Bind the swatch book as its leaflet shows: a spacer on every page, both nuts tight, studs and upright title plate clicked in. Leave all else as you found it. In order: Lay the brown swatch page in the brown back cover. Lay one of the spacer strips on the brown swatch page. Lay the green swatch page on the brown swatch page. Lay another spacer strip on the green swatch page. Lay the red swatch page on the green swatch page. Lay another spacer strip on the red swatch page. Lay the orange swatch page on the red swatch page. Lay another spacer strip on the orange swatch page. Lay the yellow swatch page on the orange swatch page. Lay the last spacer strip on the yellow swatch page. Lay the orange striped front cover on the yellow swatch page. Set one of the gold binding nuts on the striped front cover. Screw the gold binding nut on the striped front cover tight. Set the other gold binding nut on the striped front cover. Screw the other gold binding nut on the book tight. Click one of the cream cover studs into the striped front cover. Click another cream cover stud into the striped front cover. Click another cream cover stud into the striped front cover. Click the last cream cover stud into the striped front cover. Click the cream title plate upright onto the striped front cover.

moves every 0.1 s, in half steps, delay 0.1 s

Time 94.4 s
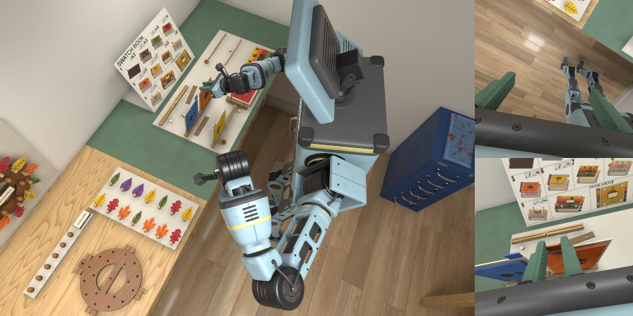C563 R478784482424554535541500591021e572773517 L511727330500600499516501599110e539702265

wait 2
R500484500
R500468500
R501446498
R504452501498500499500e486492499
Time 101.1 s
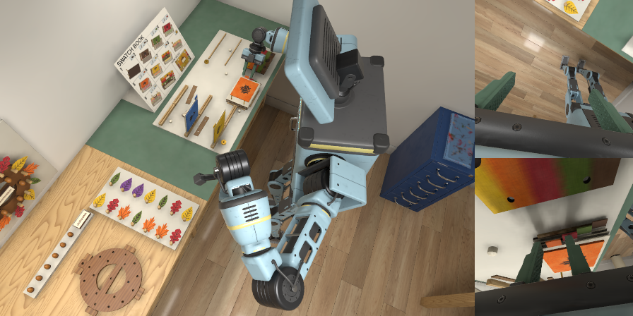C563 R533822533477584451591500458034e614768526 L511727330500600499516501599110e539702265

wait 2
R503476510
R498454516504498498503
R460462497516496495500
R421488468526496492500
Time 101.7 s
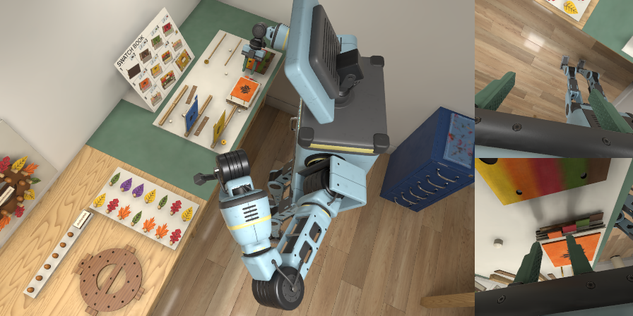C563 R532816535478586453591501459037e614766527 L511727330500600499516501599110e539702265

R399502451532496491500
R391504448533494490500
R391504448533494490500
R391506448533496490500e379524461
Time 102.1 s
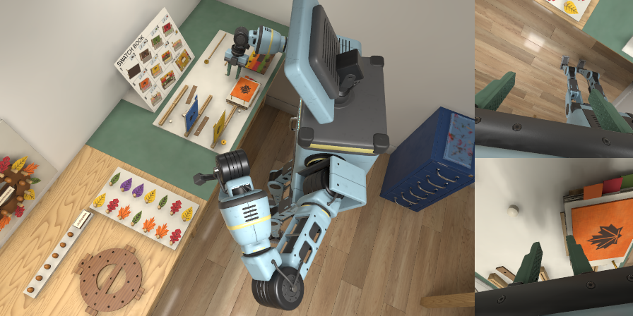C563 R508817523488596476593503464037e591767527 L511727330500600499516501599110e539702266

R393506446533494490500
R393504446533494490500
R390502447534494488500
R393502449532494487500
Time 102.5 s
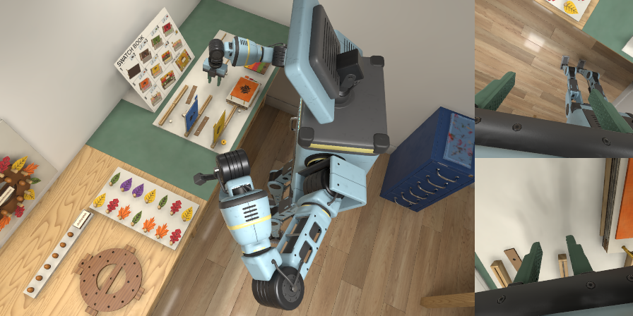C563 R487818513496600497595503468037e570770519 L511727330500600499516501599110e539702266

R397502450530494487500
R405502453528494489500
R423502462523496492500
R445502471516496495500
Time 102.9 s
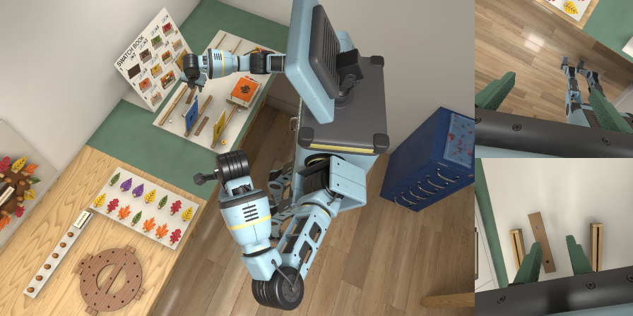C563 R466818503505598519596500472037e543763501 L511727330500600499516501599110e539702266

R471502485510498497500
hold
R500502500500500500500
hold
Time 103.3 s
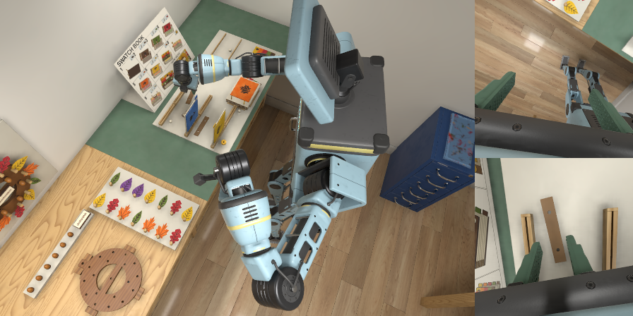C563 R461818500507597525596500473037e534758491 L511727330500600499516501599110e539702265

hold
R499518492
R496536485
R496540485
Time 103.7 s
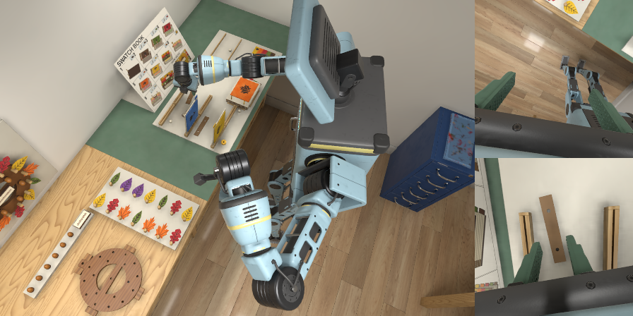C563 R460820499507597525596500473037e534758490 L511727330500600499516501599110e539702265

R496532489
R498526493
R501520498
hold
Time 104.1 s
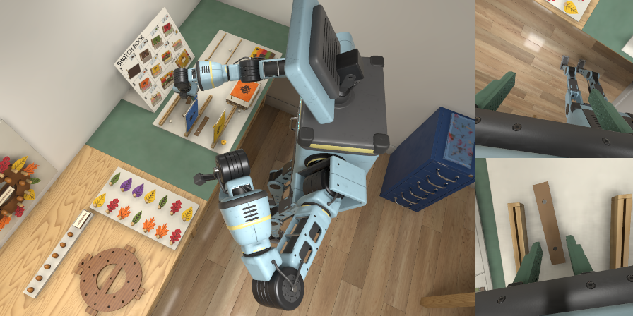C563 R460827497507597525596500473037e532759485 L511727330500600499516501599110e539702265

R500504500
hold
hold
R500500500500500500463
